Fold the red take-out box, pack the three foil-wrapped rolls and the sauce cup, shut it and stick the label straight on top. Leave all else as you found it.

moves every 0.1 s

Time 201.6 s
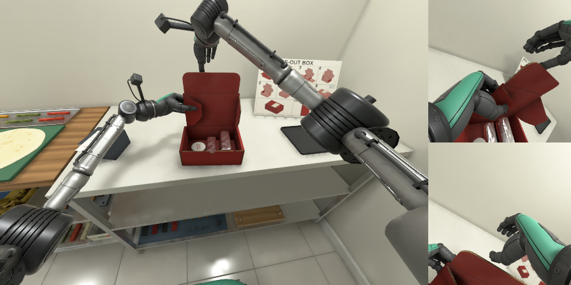C542 R489535392496593538492462592050t515514624i521579625m504579625r488580622l473582609e558535307 L480567377596526505505500400016t515476625i521445625m504446627r487444621l472445609e417576271 E492535

R501499498501501500500t500501500 L501502500t502475493i499514496m500504497r500509500
R503500496501502500500 L501504499t503464487i498519493m500507495l501502499
R504500495501502500500 L500505499t503469486i498517491m500507495r501505498l502503499
R504500494501502500500 L500506499t503469486i496519490m500508496r502507497l501503499
R503500491499502500500 Li494519491r502508496l500502499
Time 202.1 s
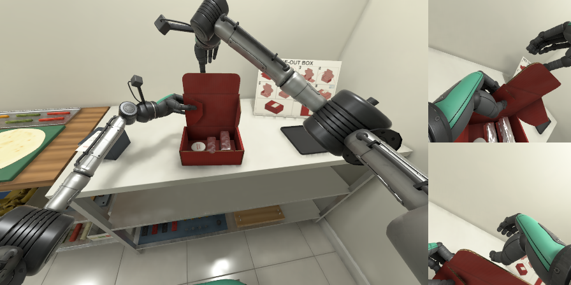C542 R490535390497592540494460592050t515514624i521579625m504579625r488580622l473582609e559536307 L480568377597526505505501400003t517467623i523450625m504449624r488448622l473448609e417576271 E492535

R502502487496502500500 Lr501507497l500503499
R502504482491501499500 Lm501507497
R501507479488500499500e501495500
R501510480486500499500t500497500 L500506501
R501513482485500499500
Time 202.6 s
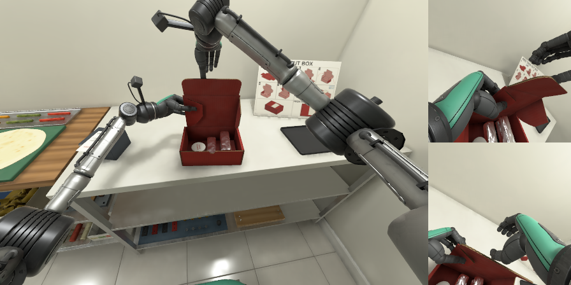C542 R491539381498597523496477597046t515518624i521579625m504579625r488580622l473582609e560535308 L480568377597525505505501400003t516470624i520452625m504450624r488450622l473449609e417576271 E492535

R503518485486500499500t500494500 Lt503466485i499516492m501504498l499502499
R505521489488499499500
R508524493491500499500t499492500
R510526497494500500500t498491500
R511525500t496489500
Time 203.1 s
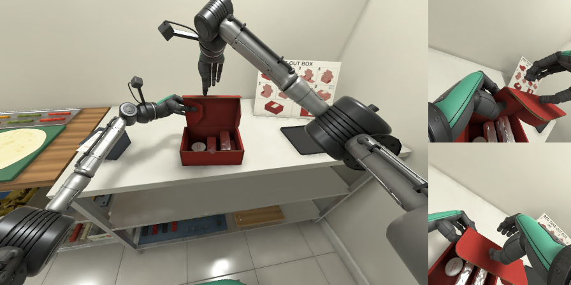C541 R494548375498600508495492600047t519517624i521579625m504579625r488580622l473582609e561539307 L480568377597525505505501400003t516470624i520452625m505450624r488449622l472449609e418576271 E492535

R510522503498499499500t494489500i500501500m500501500l500501500 Lt501474491i500512495m500503499r501505498l500502500
R506516504498496499500t494490500 L500505503t500491498i500504499m500501500r500502499l500501500
R501510504498492499500t494493500 L500503502t500501500i499500500m500499500r500499500l500499500
R499507504497490499500 L500502501t500501499i499498500l499498500
R498506503497489499500t497500500 L499500500499500500500t500501499i500494501m500498499r500497500l498496500
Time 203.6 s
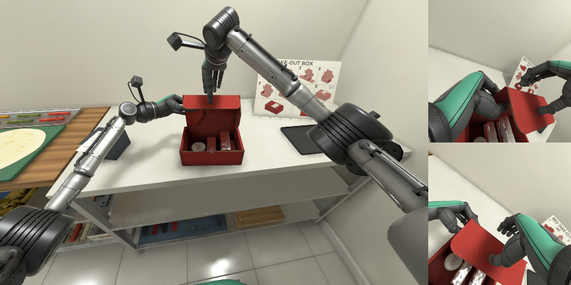C542 R495553375499600503485497599059t513506624i521580625m504580625r488580622l473583609e564542306 L480568377597526505505500400007t516473624i519452625m505449624r488448622l472447609e417576271 E492535

R499505503497489499500t498503500 L499498500t499501500i500496501m500497500r500497500l499497500
R499505502498491500500t499505500 L498496499t499503500i500491500m500492501r500492500l500493500
R500504502499495500500t499506501 L497495499t499507500i500480499m500485501r500487500l500486500
Rt500507501 L495496498t500513500i501475498m500482501r500484500l500482500
Rt501506501 L492498498t500515500i501479500m500484501r500482500l500486501
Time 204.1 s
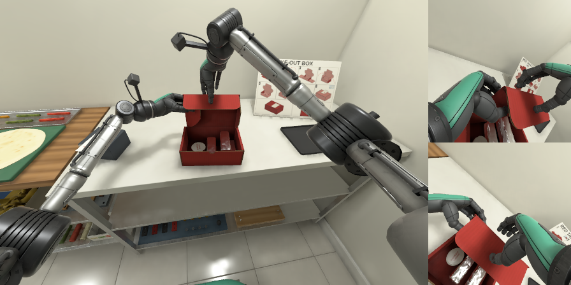C542 R495554375500600499475501597055t513510625i521580625m504580625r488580622l473583609e563542306 L478566376597526505505500400038t514484624i520430624m505432625r487433622l472430609e416576271 E492535

Rt501506500 L489500497t501512500m499489501r500489500l500488500
Rt501506500 L485500496t501508499i501497501r500493500l501493500
Rt502506500 L481500496t501503499
L476500496t500497500
L472501495t500494501
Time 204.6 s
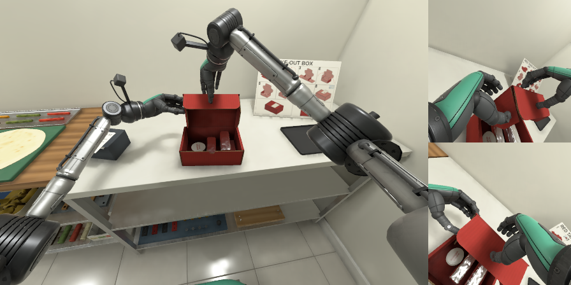C542 R495554376500600499474501597051t513514625i521580625m504580625r488580622l473583609e563542306 L469566374597526505505500400053t515492624i521424625m504424626r487423622l473421610e412576268 E492535

Rt503504499 L469502493500500503500t500492501
L470505490500500507500t500493501
Rt503503499 L476508485499500514500t500494500
Rt503502500 L485512480498499520500e471489485
L497516477496499524500
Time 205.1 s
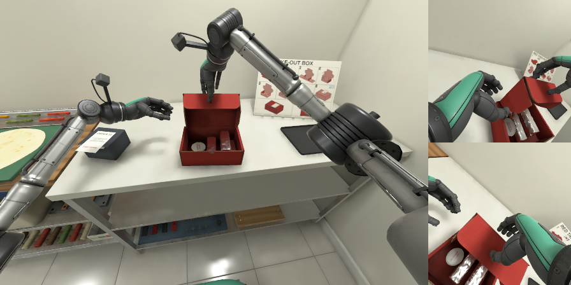C542 R495554375500600499474501597050t515515624i521580625m504580625r488580622l473583609e564542306 L457571367588546505506500400044t515483624i521424625m504424626r487423622l473421610e402574262 E492535

Rt503501500 L508519476495498526500
L516520476494498526500
Rt502501500 L518520478494497525500
L515516483496497520500
Rt501501501 L511511488497498515500
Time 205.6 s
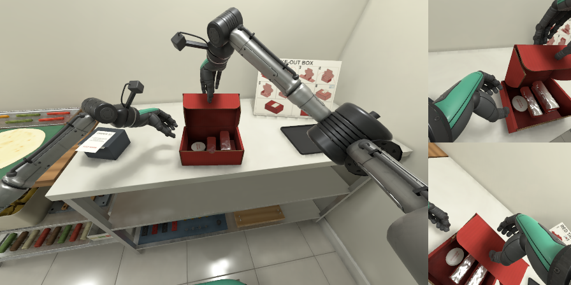C542 R495554375500600499474501597051t516514624i521580625m504580625r488580622l473583609e563542306 L462581356563578504513495401044t515483624i521424625m504424626r487423622l473421610e395568259 E492535

Rt500501501 L506506493498499508500
hold
hold
hold
Rt500502500 L508506502500501500500
L515512504500502500500
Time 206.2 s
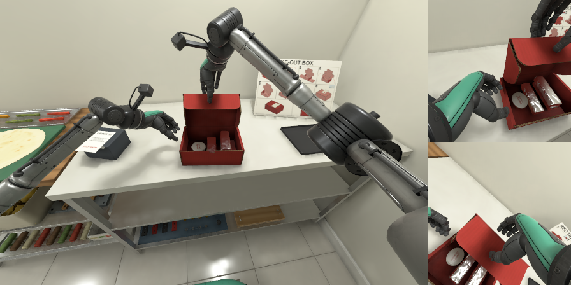C542 R495554375500600499474501597051t516514625i521580625m504580625r488580622l473583609e564542306 L465583355559581503513494401044t515483624i521424625m504424626r487423622l473421610e396568261 E492535

Rt499501499 L513514503
R500502501t499504499i500497500m500498500r500497500l500498500 L504511502
R501503497i500498500m500499500l500497500 L500509501
R502505491501501500500t500510499i500496500m500498500l500497500 L499509500
R504510485t501516498i500492499m500496499 L500506500
